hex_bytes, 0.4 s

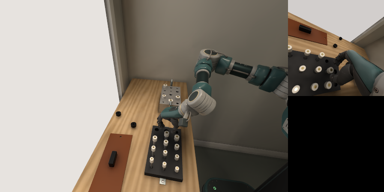R 101 491 417, 0 100 0, -81 0 59, 38, tips 15 20 124, 24 73 125, 6 73 125, -10 40 66, -21 39 59. Base. Camera 1439, -1 59 81, 100 1 0

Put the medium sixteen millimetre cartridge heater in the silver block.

8187FA8E5800800800BD28008537FA8007A28018007A9801800800800800800800800800800
